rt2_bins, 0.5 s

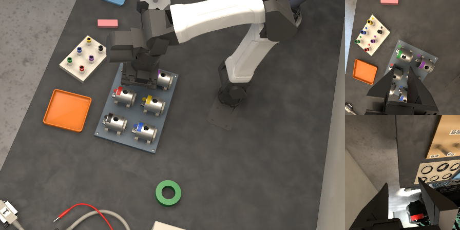R 352 -325 127, 37 19 -91, -30 95 8, 75. L 314 372 107, 16 -8 -98, -93 -33 -13, 34. Camera 128 1020 1205, 4 -44 -89, -92 -37 14

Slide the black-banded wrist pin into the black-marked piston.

0 128 128 128 128 128 128 0 150 120 123 155 137 68 167
